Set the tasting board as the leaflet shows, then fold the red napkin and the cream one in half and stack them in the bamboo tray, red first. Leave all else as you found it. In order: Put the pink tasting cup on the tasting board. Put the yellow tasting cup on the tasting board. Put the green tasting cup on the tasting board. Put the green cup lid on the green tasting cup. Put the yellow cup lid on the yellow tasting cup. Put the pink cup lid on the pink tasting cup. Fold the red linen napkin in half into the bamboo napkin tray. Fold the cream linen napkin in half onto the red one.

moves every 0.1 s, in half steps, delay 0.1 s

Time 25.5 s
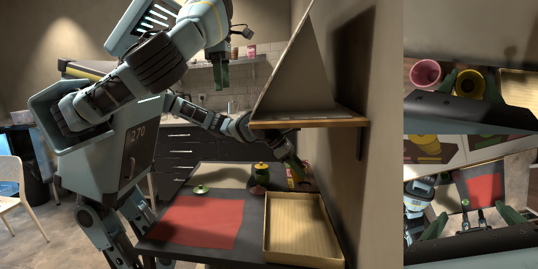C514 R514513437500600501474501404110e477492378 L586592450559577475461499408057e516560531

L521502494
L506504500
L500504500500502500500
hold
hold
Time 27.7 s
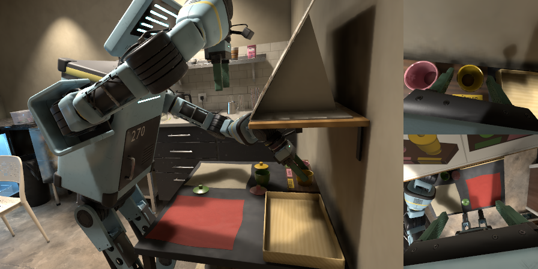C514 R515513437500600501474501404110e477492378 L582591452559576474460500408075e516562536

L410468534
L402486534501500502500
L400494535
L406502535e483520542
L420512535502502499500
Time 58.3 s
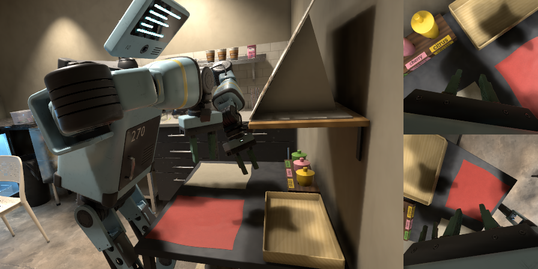C514 R495562412500600501406501465039e451506347 L535589456529591471410516460040e525502539

R478552473500532500500 L434506479517532510500
R477554471500532500500 L434506479517532510500
R480554472500530500500 L436508479517532510500
R480552472501530502500 L436508479517532510500e492496448
R478552473500530500500 L436508481517532508500
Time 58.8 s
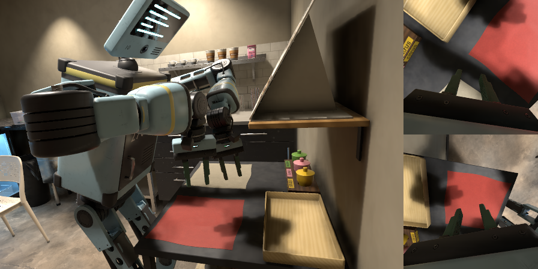C514 R489576405500600502400500494039e443514342 L517591450513597480401512492040e524501527

R478554473500532500500 L436506481519534507500
R478552473500532500500 L434508481519532509500
R480548474500530500500 L439506482517530510500
R481544478500526500500 L448506484515528508500
R484536482500520500500e480510495 L457502487510522506500
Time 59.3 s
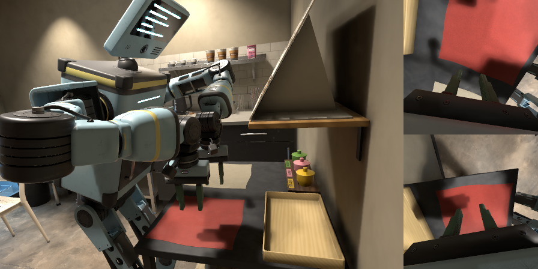C514 R483590398500600502402500522039e434521339 L501593445502600494402503522040e521503513

R490526486500514500500 L469502492507516504500
R494516493500508500500 L482502495505510503500
R498510499500504500500 L493506498
R500506500 L500506500
hold
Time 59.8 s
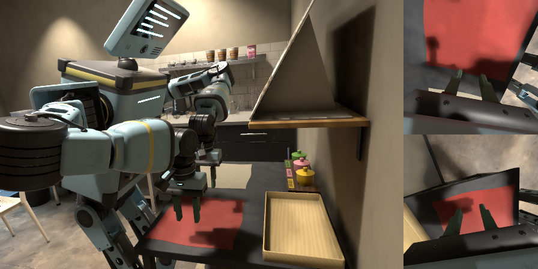C514 R482594396501600502404500529039e432522338 L496594444499600498405500530040e520505510

hold
hold
R498524501 L502522499e497506490
R498548501 L503542497500498500500
R496558501500498500500 L503550495
R499552502 L503546497
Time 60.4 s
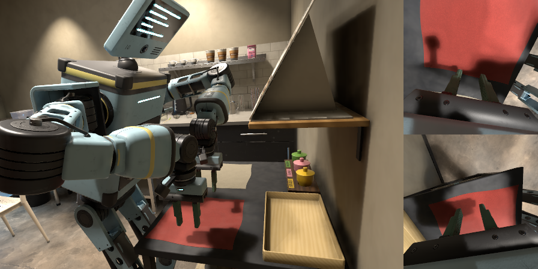C514 R481601396500600502404500529039e433525339 L496600443499600498404500529040e520509507

R499542502 L502540499
R498530501 L500530500
R500518500 L498518501
R500510500500500500460 L500510500500498500460
R499510498
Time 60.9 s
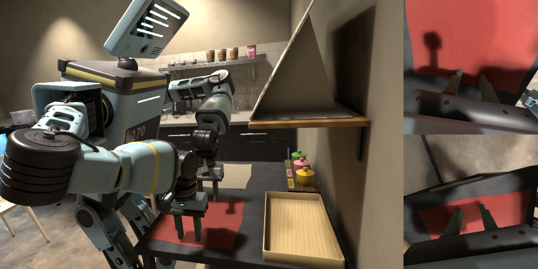C514 R481608397501600502404500528040e434528339 L497607443500600498404501529040e520513506

L501510502
hold
hold
hold
hold
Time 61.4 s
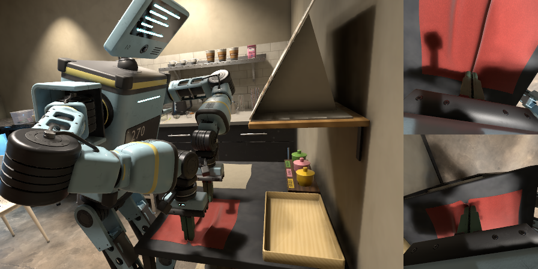C514 R481608397501600502404500528002e434528339 L497607443500600498404501528002e520513506

R499484498499500496500 L497484503499500498500
R499458498498500492500e484478494 L497456503498500492500e496458501
R501422498496500487500e476464490 L502422499496500487500e490430507
R500404500496500485500e471462492 L500406500498500484500e486422508
R506398498495500481500e471464492 L508400498496500480500e481420514
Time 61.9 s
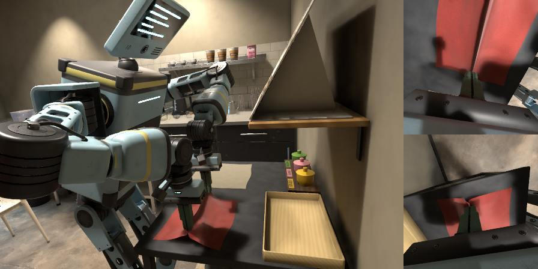C514 R481594397510600500404510528002e429522337 L497593443509600495404510528002e518501508

R517400495493500477500e474464495 L519400493493500477500e480420512
R532414489492500471500 L534412486490500474500e478432510
R547426483491500467500 L549426482489502468500
R559446479491500467500 L559448479491502467500
R564462476491500467500 L562462476489500468500
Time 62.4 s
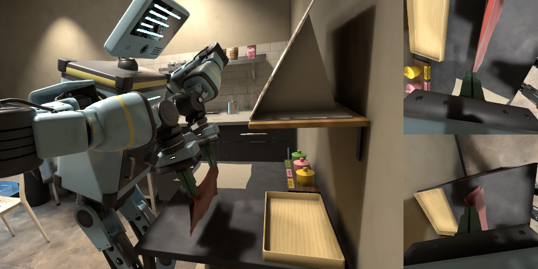C514 R491572393536593493411536526002e424516336 L507571440534593487411536527002e513484510

R560474477492500471500 L560474477490500472500
R550480480493500475500 L553480481491500476500e487486489
R537488485495498481500 L538486487493500481500e488484493
R524492491496500487500 L524492491496500487500e492492492
R512496497 L512496497
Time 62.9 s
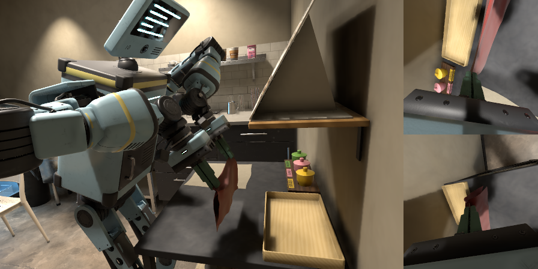C514 R503567389554583488420555523002e424517336 L519566435552583480420555523002e510480508

R504498499499500498500 L504500499499500498500
hold
hold
hold
hold
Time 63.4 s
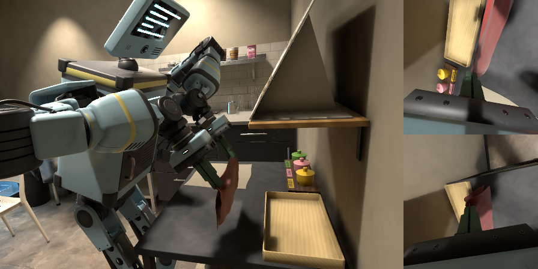C514 R503567389555583488420556523002e424517336 L519566435552583480420556523002e510480508

hold
hold
R525502493499498490500 L525502493497500490500
R550504486496498480500 L552504485492502479500
R573506477494498471500e513510503 L573508479490502472500
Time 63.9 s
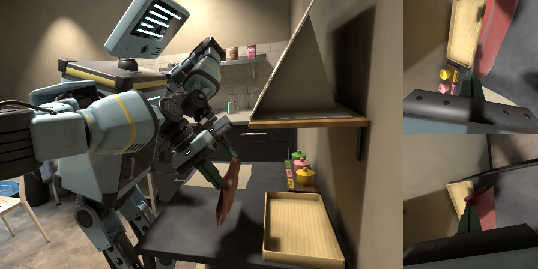C514 R508568387560579488424561522002e424518336 L524566433558578478425562522002e510481507

R587506476492498463500 L587506476486502466500
R596506473491496461500 L596506473486504465500
R598508472492496463500 L600510472486504466500
R600508470491498469500 L600512470489504470500e532574503
R594510471493498475500 L594514471491502476500e536582511
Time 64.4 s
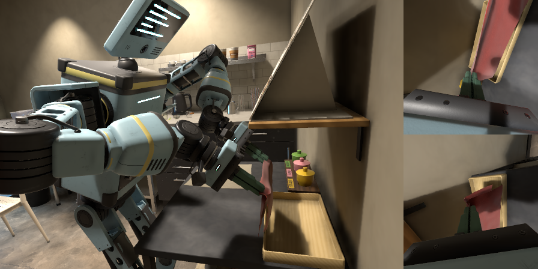C514 R533570380582556484446583516002e432523338 L549568426577555469447583516002e514492505

R579510478495498483500e539514512 L581512479494502485500e524562506
R560514483499498490500e532514512 L560514483495502491500e518552505
R554502485500498492500e524526512 L551504483495502491500e512544507
R552512485498498494500e516564514 L552512485498500494500
R554512485498500494500e510592520 L556512484498500494500
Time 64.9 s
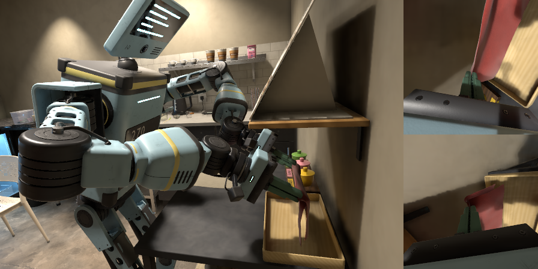C514 R551572376587547485455588513002e440532342 L567571421582546466455588513002e519506506

R554514485498500494500e511604530 L555512480498502494500e505544496
R548518485498500494500e512590534 L548516485496502495500e506552500
R536532488500500500500e513558525 L535530492500500500500e503548495
R517534493502500506500 L517536495502500506500e498530492
R490536503502502516500 L490538501506498515500
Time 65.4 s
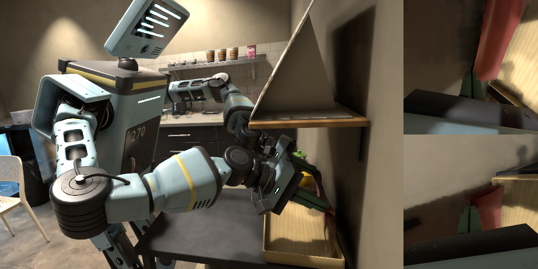C514 R562579372587546485455589513002e443550348 L578578418582546466456589513002e519517504

R469532509505504524500 L469532509508498523500
R460530513506504527500 L460530511510498528500
R460530513506502529500 L460530513510496528500
R462532511507502531500 L460530511510496528500
R463530510508502529500 L463530510510498528500
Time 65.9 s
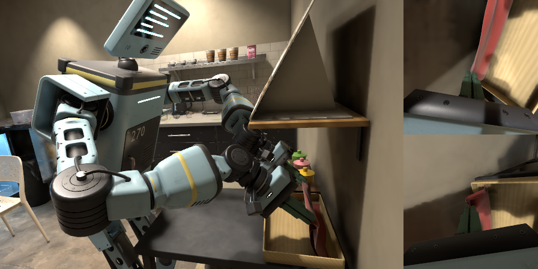C514 R552587375573567485436574518002e444547347 L568586420569566473436575519002e519517504

R470526511507502525500 L471526508509498524500
R476524509505502524500 L477524507508498521500
R481524507504502522500 L479522506508498521500
R483522505506502521500 L483520505508500521500
R483520505506500521500 L485520504507500519500
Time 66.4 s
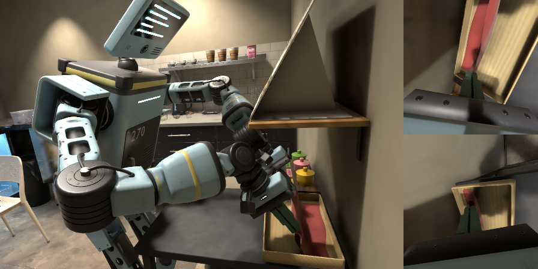C514 R546594377557581488422558523002e446546348 L562593422554581479422558523002e519519504

R485520504505500519500 L485522504507500519500
R485520504505500519500 L485522504507498519500
R485520504504502520500 L485520504507498519500e495510491
R485520504504502520500 L483520505507500519500e495510491
R483520505506500521500 L485518504505500519500e496514493
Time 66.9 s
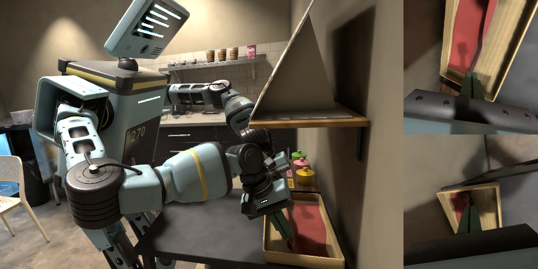C514 R541600378541591491413542526002e449546350 L558598424539591485413542526002e518523502

R483518507506500521500 L485518504505498519500
R485520506504500520500 L485520506507500519500
R488516503502500516500 L487518504506500515500
R490510503503500512500 L490510503503500512500
hold
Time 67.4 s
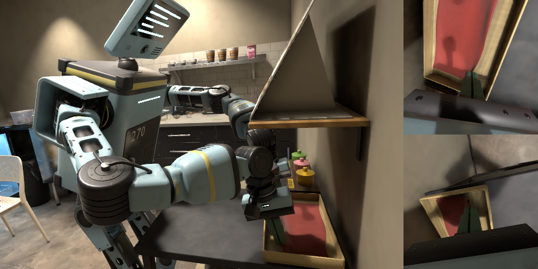C514 R538604379526596495407526527002e453546352 L554603425525596490407526527002e517527500

hold
hold
R500502500500500500511 L500502500500500500511
R498500501499500498500 L498498501501500498500
R490480503498500492500 L490478503498500492500
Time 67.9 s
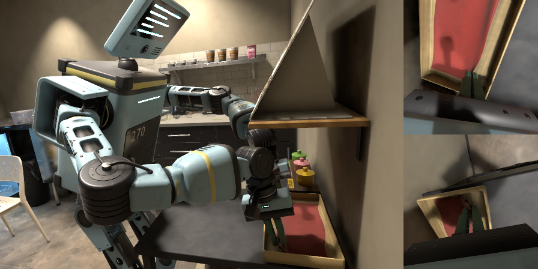C514 R538604379526596495407526527013e452546352 L554603425524596491407526527013e517527500

R477456507496500487500 L477456507496500487500
R450452516497500488500 L451452518497500488500
R427462529498500494527 L426462531498500494527e517444539
R426476554501500502500e472488483 L425476557501500502500e519450553
R439486579502502506500e504496501 L435486581502500508500e521460569
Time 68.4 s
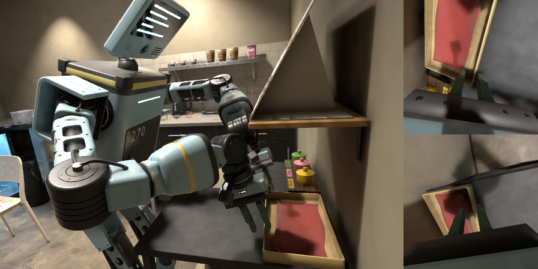C514 R524594386533594493409533526040e443543345 L540593432532594488410534527040e522514511

R459494599503500510500 L457496599503498512500e522470585
R474500607503500512500 L473502610504498513500
R481500609504500513500 L478502612504500513500
R483504609502500514500 L478504612506502513500
R483502609501500512500 L480502612506500513500e502488597
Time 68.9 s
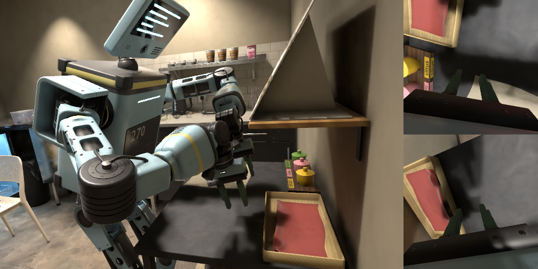C514 R516594414523597496407523528040e456547355 L531593460522597491407524528040e526509536

R483500609503500512500 L480504612506500513500e497488599
R483500609503500512500 L477504610504500513500e490492598
R481502609503500512500 L477502610504500513500
R481500609503500512500 L480500612505500511500
R483500609503500512500e557490575 L480502612505500511500
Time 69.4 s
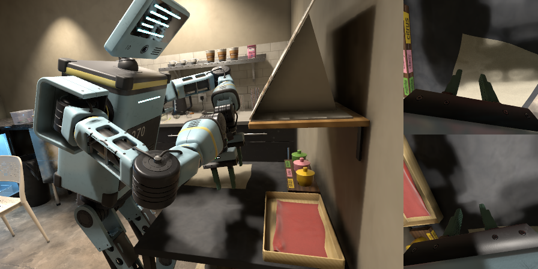C514 R511594443512599498405512528040e473552374 L526593490512599494405513528040e523507563

R482502607503500512500e553484578 L479504610503500512500
R484500604503500512500e547484578 L480502605503500512500
R483502596505500509500e540482574 L480502597505500511500e448520596
R486500583504500507500e529486567 L483502586505500509500e449526583
R488500561502500506500 L489502563502500508500
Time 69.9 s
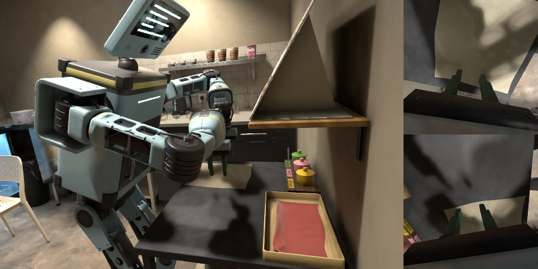C514 R506594469503600501404502528040e485547394 L520594517502600497404503529040e510511590

R492500540502500506500 L493502541502500506500
R497504518 L497502519
R499506504 L498504507
L500504500
hold
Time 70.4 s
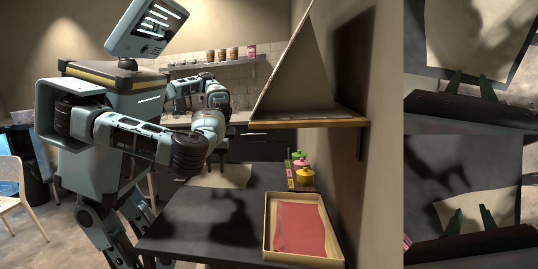C514 R505595475500600502404500528040e486548399 L519595523499600498404500529040e506512595

hold
hold
R499522502 L500520500
R495544505 L502542499e509528489
R494554508 L502550499502500499500e509536495
R496548507 L504544499
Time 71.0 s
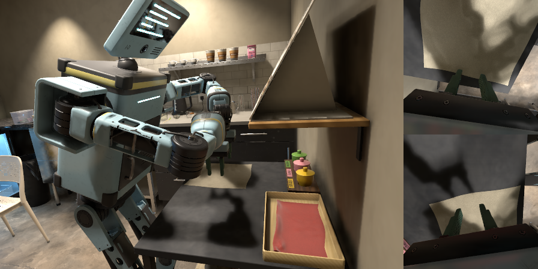C514 R504601476500600502404500528040e485552400 L520601523499600499404500529040e508517593

R495540504 L502538499
R498528501 L500528500
R499518498 L498518501
R500510500499502498460 L500508500500500500460
R499506498 L501508502
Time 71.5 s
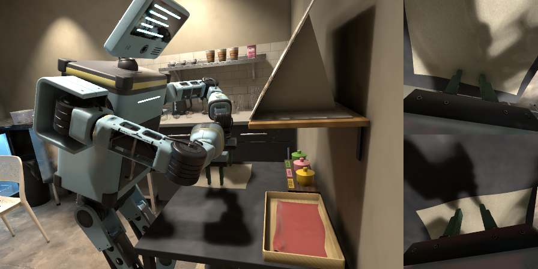C514 R503608477501600502404500528040e484554401 L520607523500600499404501529040e509520592

R499506498500500500500
hold
hold
hold
R503478497498500494500 L499480502497498497500
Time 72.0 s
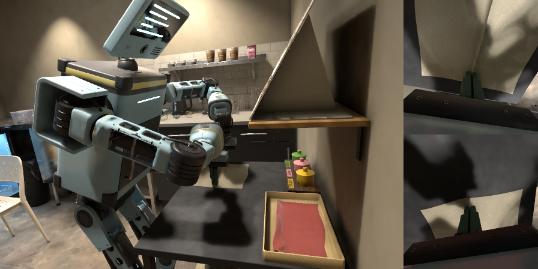C514 R503608477500600502404500529002e483555401 L520607522501600499404501529002e509520592

R503448497497500490500 L499450502496498493500
R502414499496500485500 L502414499496500487500
R499398496495500483500e523430500 L499398496495500483500e472460527
R500390484495500481500e523406487 L499394482495500481500
R500398465492500479500e517392470 L500402463495500481500
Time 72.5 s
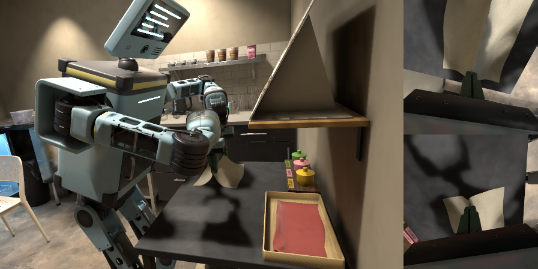C514 R503589476513599499405513528002e488540399 L520588522512599494405513528002e503512598

R501420435493500481500e501412446 L502422435495500481500
R502444412495500483500 L502442412495500481500
R502468396496500485500 L502466396496502485500
R500480390496500485500 L502480389496502487500
R500490390496500487500 L502490389494500487500e555478378
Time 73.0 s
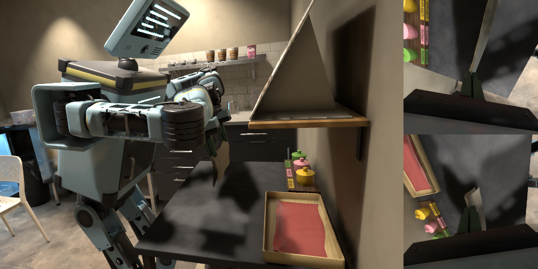C514 R504573455530595494409530527002e482526378 L520572501528595490409530527002e516502578

R502492389496500487500 L500490390494500485500e543476380
R502492389496500487500 L502490389494500487500
R500490390496500487500 L501490387494500487500
R498494390495500489500 L500494388494500487500
R500490390496500487500 L502490389496502485500e504490382
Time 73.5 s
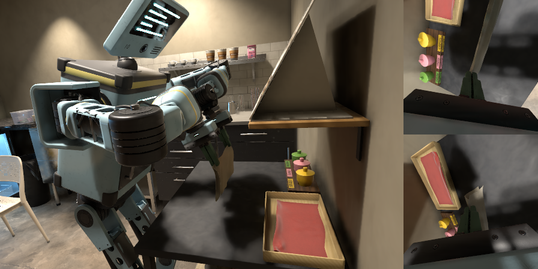C514 R504570425542591492413542526002e460524352 L520569471539591486413542525002e524499545

R500490390496500487500 L502488389496502487500
R500490390496500487500 L501488392494500487500
R501490402497500488500 L501490402494500487500
R501494416497500490500 L501492416495500489500
R501494437498500492500 L501494437496502493500
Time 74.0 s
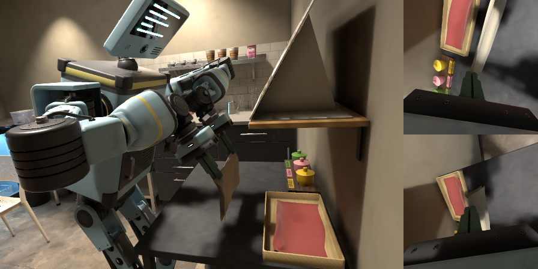C514 R505568397552585489419553524002e431523338 L521566442550585482419553524002e522499519

R501496458500500494500 L501496458498502494500
R500498479 L500498479499500496500e492494479
R500500494499500498500
hold
hold
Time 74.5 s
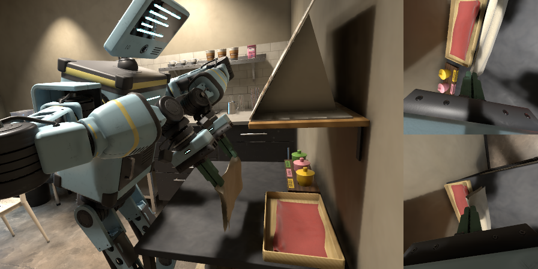C514 R505567389555582488421556524002e424523336 L521566434553583481421556523002e520499513

hold
hold
hold
hold
R521502494497498490500 L523502493495502491500
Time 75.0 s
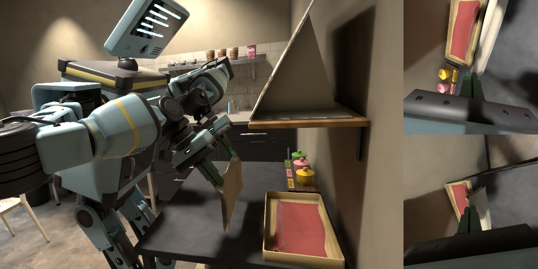C514 R505567389555583488421556524002e424523336 L521566434553583481421556523002e520499514

R546502487495498481500 L550504486493502481500
R568504483494498473500 L571506480490502472500
R581504479492498465500 L583506477486502466500
R590504474491496461500 L592508474486504465500e503518495
R596504473492496463500 L598508472486504465500e501520489
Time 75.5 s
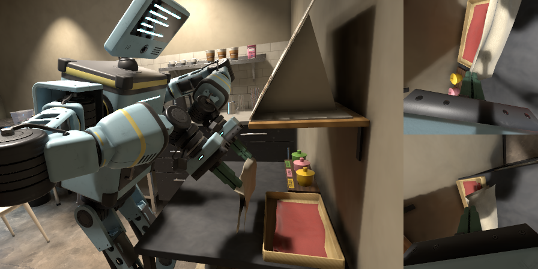C514 R520568385572568486435574519002e428528337 L537567430569567473435574519002e521502513

R596508473493496469500 L598510472489502470500e501526489
R594512473495498474500 L596512473492502477500e501530489
R594512473496498480500 L596514471493502483500e501534487
R590516474498498486500 L590518474494502487500e500538485
R577514478497498490500e539526520 L577516478495502491500e498532486
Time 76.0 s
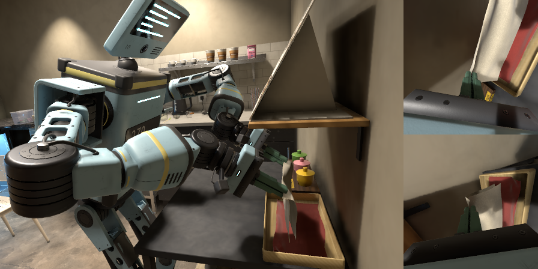C514 R546571378586548485453587514002e438535341 L563570422581548467453587514002e521511509

R564508482498498492500e525558524 L562512483496502493500
R554512487498498494500e516590533 L551512483498502494500
R540526487499500498500e513578532 L542522486499500498500
R526534489501502502500 L527532492501500502500
R501538498503502512500 L500540500503498512500
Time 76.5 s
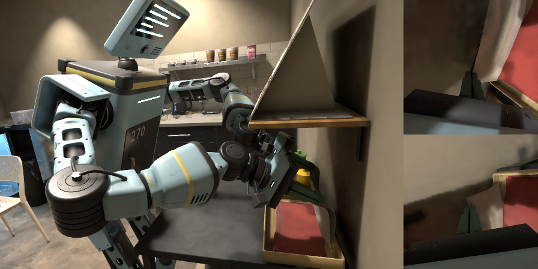C514 R561576374588544485457589512002e443550348 L578575418583544466457590513002e520518505

R479534506506502521500 L479534506506498521500
R464530512505504526500 L465528510510498526500
R460532511506504529500 L460530513511498526500
R462532511506502529500 L460530511510496528500
R462530511506502529500 L463530510510496528500
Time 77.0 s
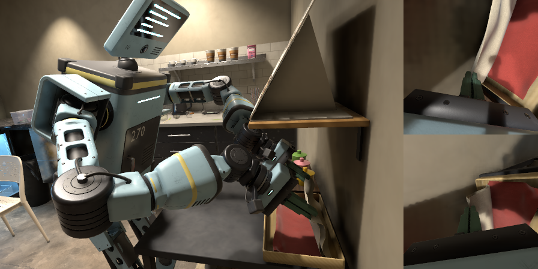C514 R554585376577562485440578518002e444548347 L571584420573562471440578518002e520518506

R466528512506502527500 L467528509510498526500
R474524510507502525500 L473524508508498523500e498500494
R479522508507502523500 L479522506508498521500
R481522505504502522500 L481522505507500519500
R483520505503502520500 L483522505507500519500
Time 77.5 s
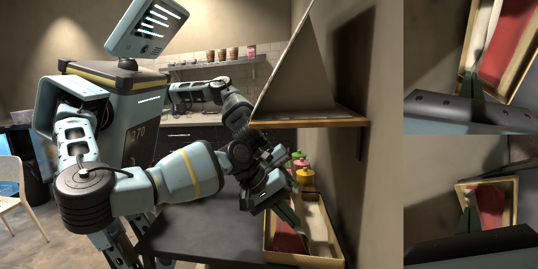C514 R546592378560579488424561522002e446547348 L563591422557579478424561522002e520520505

R485520504505500519500 L485520506507498519500
R485520504505500519500 L485520504508498521500
R483522505506500521500 L485520504508500521500
R483520505504502522500 L485520504507500519500
R485520504504502520500 L485520504505500519500
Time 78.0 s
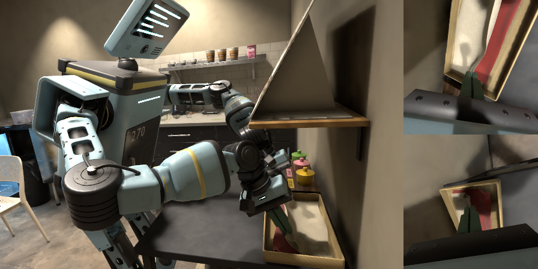C514 R542598379544589491414545525002e449546350 L559596424542589485414545525002e519524503

R485520506505500519500 L483520505505500519500
R485518504505500519500 L485520504507500519500
R487516504505500517500 L486516502506498515500
R489514505504500513500 L488514503506498513500
R492508502502500508500 L492508502502500508500
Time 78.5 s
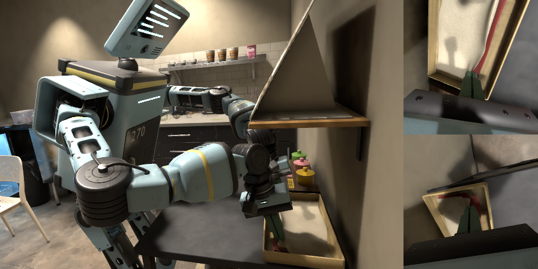C514 R538603380528596495408528527002e452547352 L555602425527596490408529527002e517528501

hold
hold
hold
R500500500500500500511 L500500500500500500511
R498498501 L498498501
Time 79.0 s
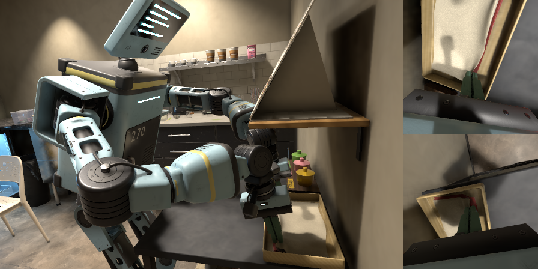C514 R537603381526596495407526527003e452547352 L554602425525596491407526527002e517529501

R492482502498500494500 L492480502498500494500
R483462505497500488500 L483462505497500488500e515456523
R458454512497500488500 L458456514497500488500
R435460518497500490540 L436460522498500492540
R420468518498500494540e443478466 L421464530498500494540
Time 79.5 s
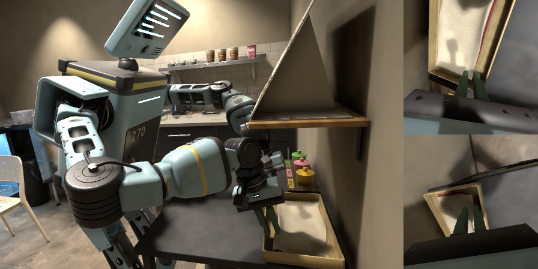C514 R531596382533594494410533527019e444544346 L548595427531594489410533527019e521519507

R412468512499500496540 L417466538499500496540
R409466503498500494529 L422466547499500496529
R412466498498500494500 L427464552498500494500e506454536
R422468495498500494500 L437466549498500494500e502454529
R434474494498500494500 L449470541498500494500e500464521
